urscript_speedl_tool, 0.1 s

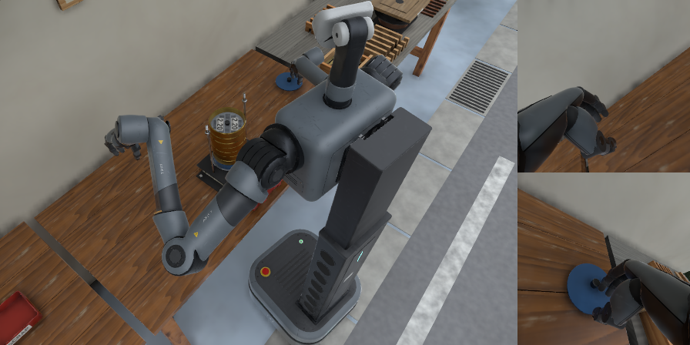R 185 1217 1406, 2 100 0, -35 0 94, 31, tips 16 23 123, 26 70 125, 6 71 125, -15 71 121. L -395 933 740, 0 100 1, 78 0 -63, 40, tips 17 -18 123, 26 -75 125, 6 -75 124, -15 -76 121. Base. Camera 1274, 0 82 58, 100 0 0

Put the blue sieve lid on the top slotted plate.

speedl(in_tool([0.000, 0.000, 0.000, 0.00, 0.00, 0.00]), a=5) # right
rq_move(172) # right
set_thumb([0.000, 0.000, 0.000]) # right
set_index([0.000, 0.000, 0.000]) # right
set_middle([0.000, 0.000, 0.000]) # right
set_ring([0.000, 0.000, 0.000]) # right
speedl(in_tool([0.000, 0.000, 0.000, 0.00, 0.00, 0.00]), a=5) # left
rq_move(147) # left
set_thumb([0.000, 0.000, 0.000]) # left
set_index([0.000, 0.000, 0.000]) # left
set_middle([0.000, 0.000, 0.000]) # left
set_ring([0.000, 0.000, 0.000]) # left
set_base([0.164, 0.000, 0.00])
